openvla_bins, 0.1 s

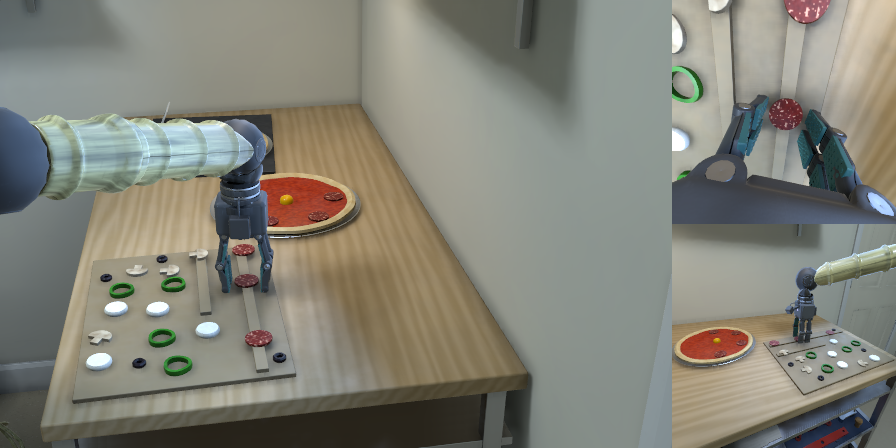R -151 88 1391, 1 90 43, 100 -1 1, 51. Camera 715, -1 -90 -44

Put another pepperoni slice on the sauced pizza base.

128 128 128 128 128 128 98
